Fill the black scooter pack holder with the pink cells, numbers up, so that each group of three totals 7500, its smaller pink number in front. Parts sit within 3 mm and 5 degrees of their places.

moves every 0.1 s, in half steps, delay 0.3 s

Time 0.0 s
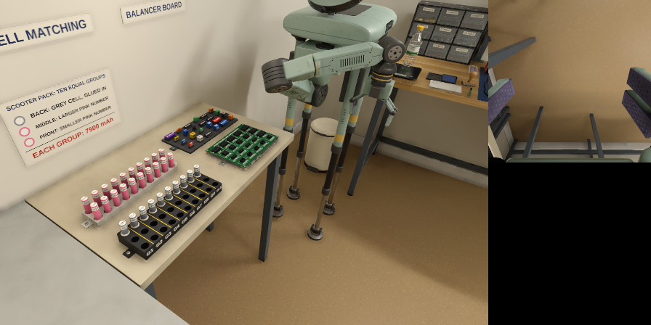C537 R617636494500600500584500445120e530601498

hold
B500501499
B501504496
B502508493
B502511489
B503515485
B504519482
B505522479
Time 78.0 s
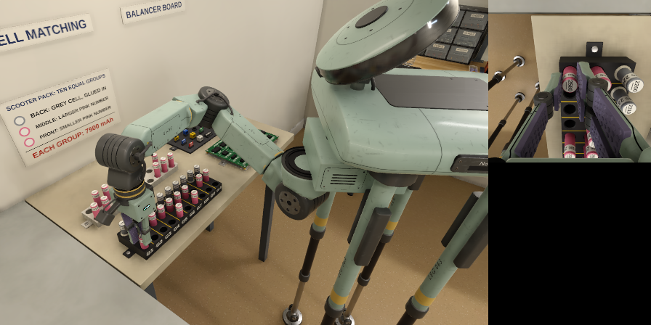C537 R443654370500600500416500555019e477609452

hold
R500470500
R495444502
R470442520
R440458540500500500505
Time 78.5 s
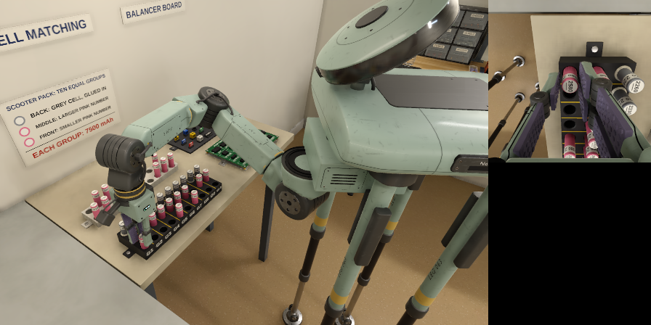C537 R443654370500600500416500555022e477609452

R423480551
R420494552
R420502553
R420506553
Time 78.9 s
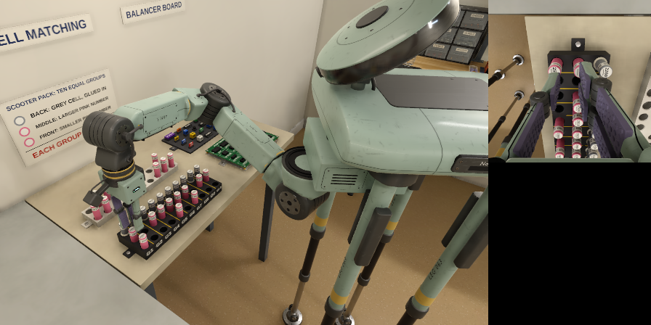C537 R436643374500600500417500555022e478605451

R417512555
R420516552
R438520540
R456524529
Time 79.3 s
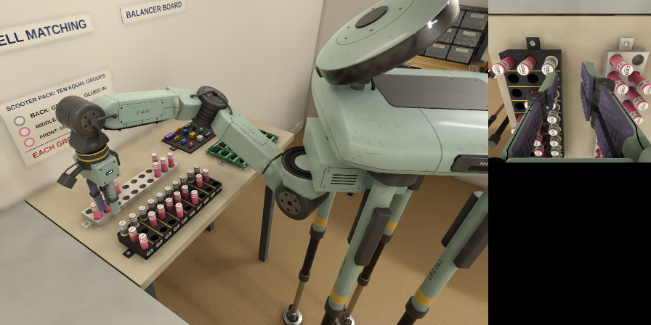C537 R419643386501600500417501555027e476608450

R477516514
R492506503
hold
hold
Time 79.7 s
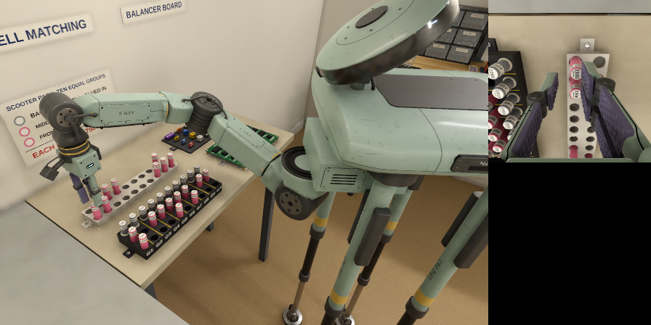C537 R405647395501600500417501555027e473611448

R500524500
R501542498500500500486
R500536500
R500516500
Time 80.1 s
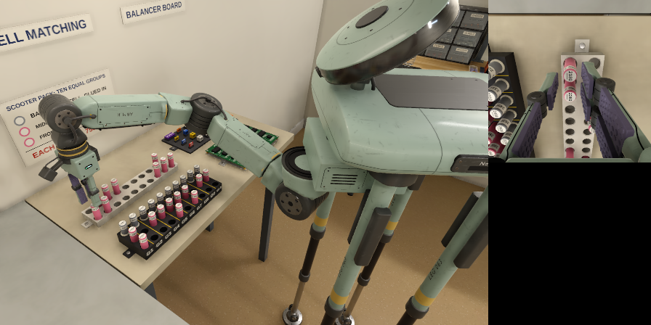C537 R404647395500600500417500555027e473612448

hold
hold
hold
R500502500500500500495
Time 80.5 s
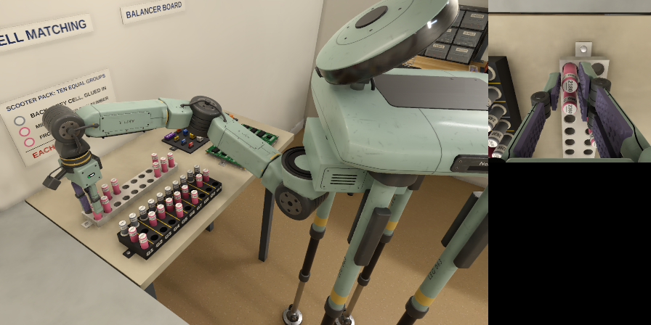C537 R404654395500600500416500555017e473615449

hold
hold
R500472500
R500440500
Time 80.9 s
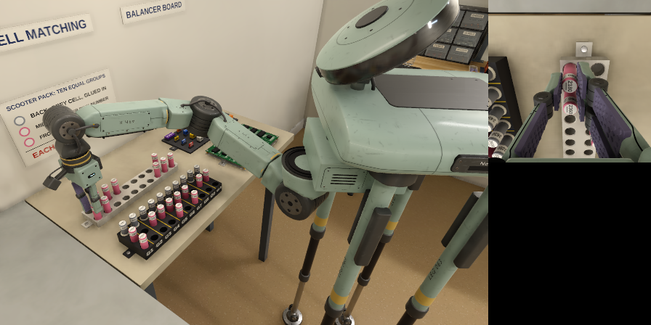C537 R404654395500600500416500555016e473615449

R504416500
R511412505
R538428518
R568450530
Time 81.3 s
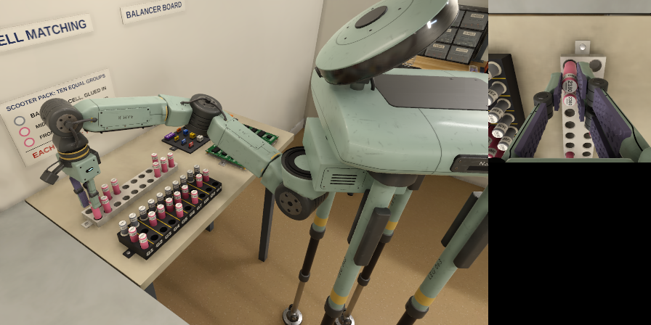C537 R404645395500600500417500555016e473609447

R584472539
R589488541
R589498541
R590500539
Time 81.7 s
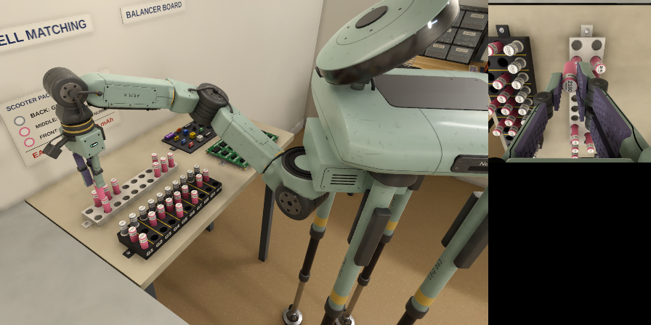C537 R412632399500600500417500555016e479604450

R588500538
R590500539
R591500542e580502548
R589500541e590490539
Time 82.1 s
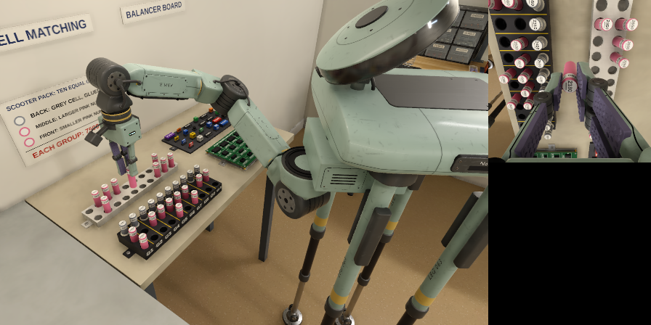C537 R433630408499600500417499555016e496604467

R588502538e589498537
R590504539
R587504540e592508529
R589506541e608500521
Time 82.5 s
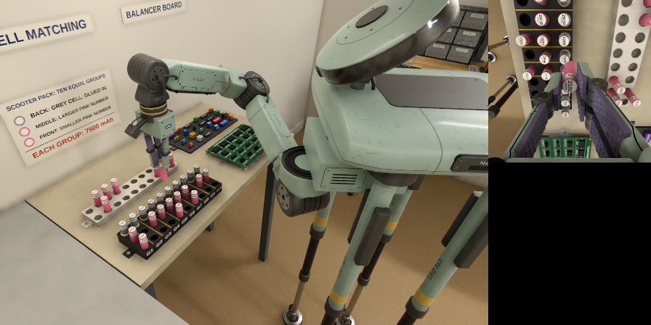C537 R450630416499600500417499555016e510604474

R588512538e605510517
R581524535e606510511
R557548525e585516509
R530562512
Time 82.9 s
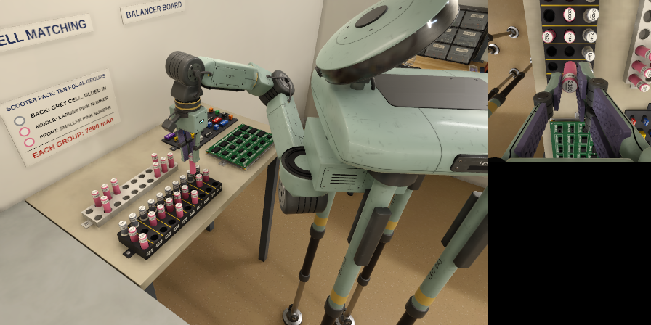C537 R469631425500600500417500555016e531605480

R511556505
R502538501e517506501
R500518500e517492496
hold
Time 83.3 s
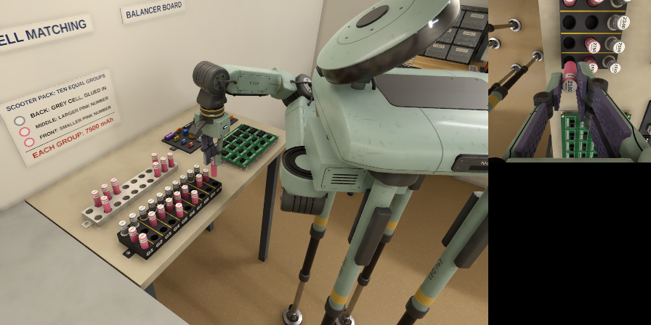C537 R482640430500600500416500555016e548610483

R500500500
hold
R500502500
R500510500
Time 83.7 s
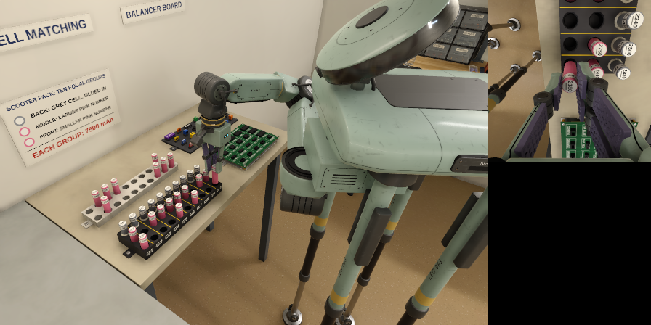C537 R482646430500600500417500555016e551610483

R500522500
R498534499
R500540500
R500528500
R500512500499500502510
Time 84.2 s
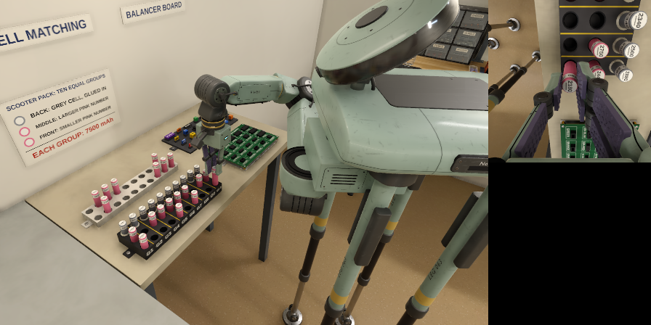C537 R482648430500600500416500555016e551612483

R500504500500500500506
hold
hold
hold
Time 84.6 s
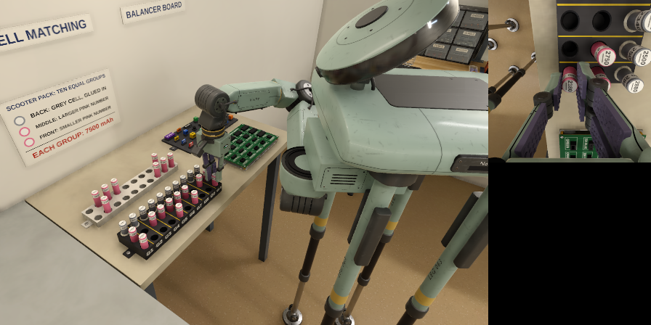C537 R482654430500600500416500555018e551615484

hold
R500470500
R495444502
R468442519
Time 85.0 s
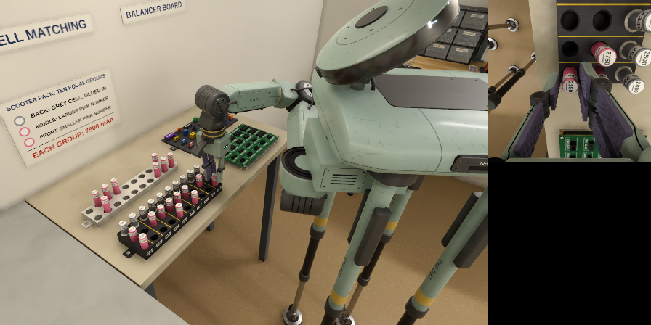C537 R482654430501600500417500555022e551615484

R440458540500500500505
R423478551
R420494552
R420502553e453498498
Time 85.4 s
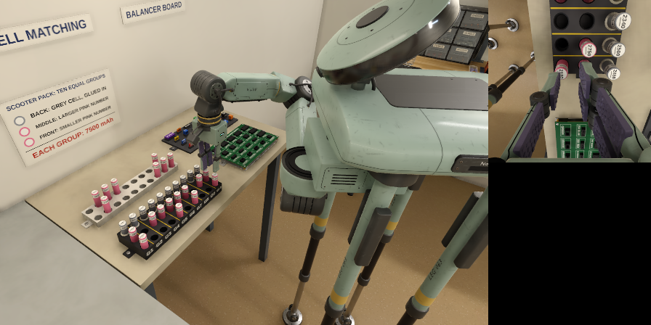C537 R477644433500600500417500555022e548611483

R420506553
R417510555
R422514552
R438520541
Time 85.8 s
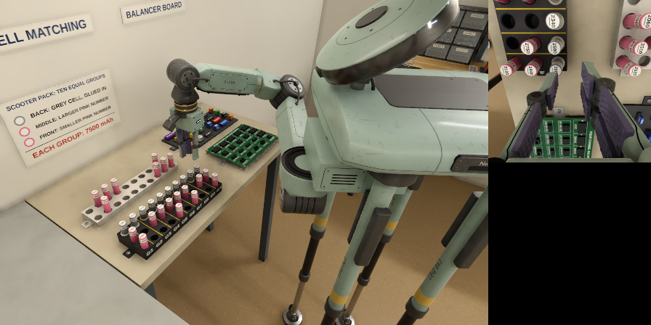C537 R460642444501600499417501555027e538610483

R455524531
R476518516
hold
hold
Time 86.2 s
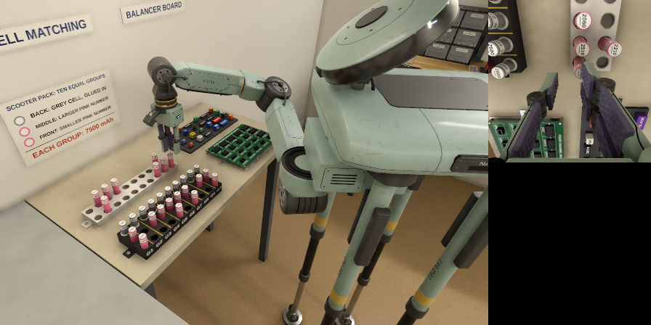C537 R445646454501600499417501555027e527612482

hold
R500524500
R500544500500500500485
R500536500
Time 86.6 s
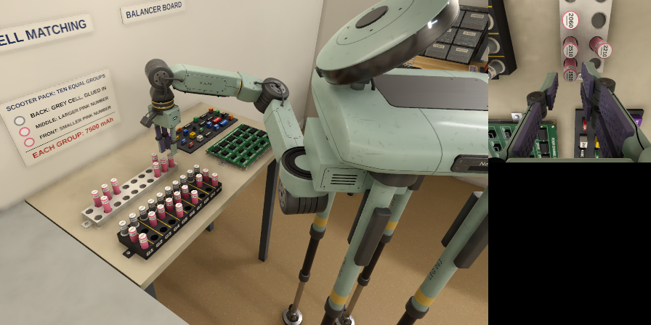C537 R443647456501600500417500555027e525613482

R500516500
hold
hold
R500472500
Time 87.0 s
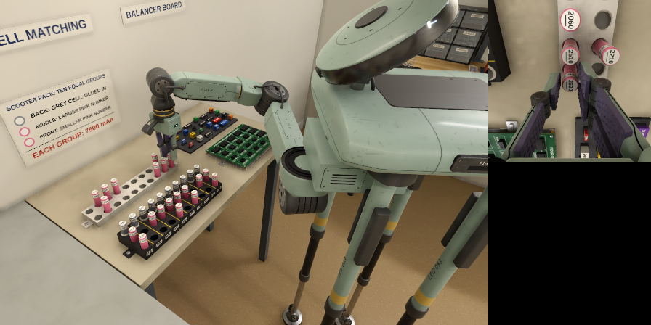C537 R443654456501600500417500555017e526616483

R500440500500500500495
R500416496
R501412487
R505426457
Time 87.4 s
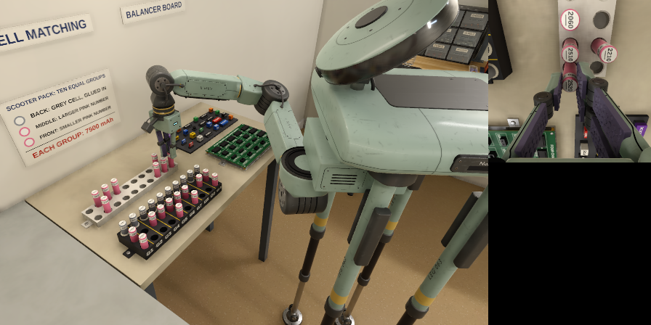C537 R443648456500600500417500555016e525613482

R509452426
R511474411
R511488409
R509496409
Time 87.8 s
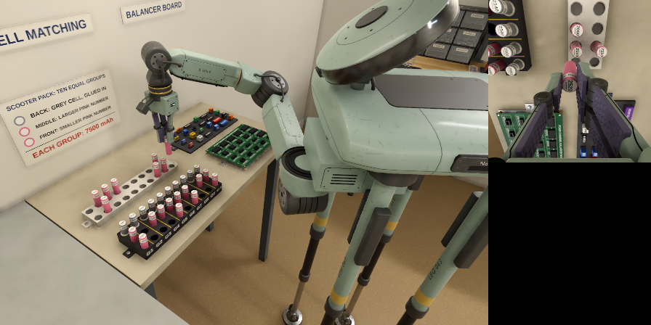C537 R444632447500600500417500555016e522604478

R510498407e467492486
R511500411e455506488
R511500409
R509500409
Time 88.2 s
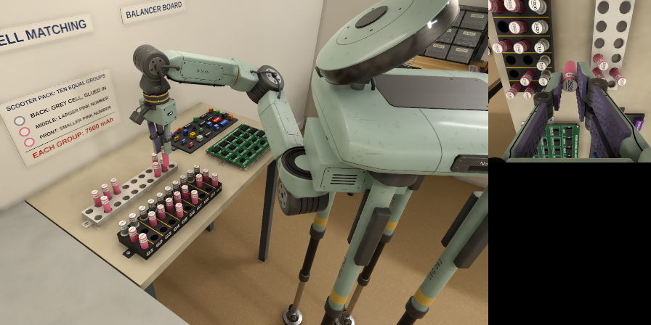C537 R446631429500600501417500555016e519600475

R509500409
R511504409
R511506411e445504471
R509512411e438510468
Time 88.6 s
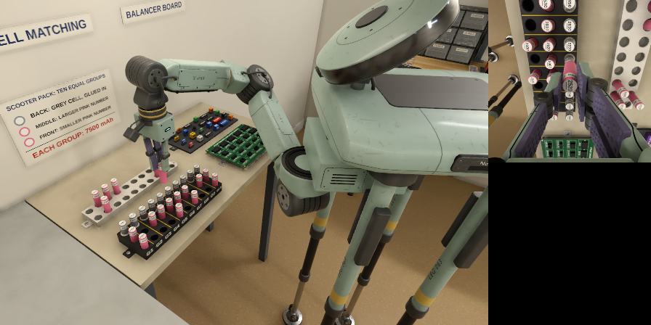C537 R449630407500600501417500555016e508597469

R509526415e438516468
R507546440e446534484
R504560469e465540501
R500554489
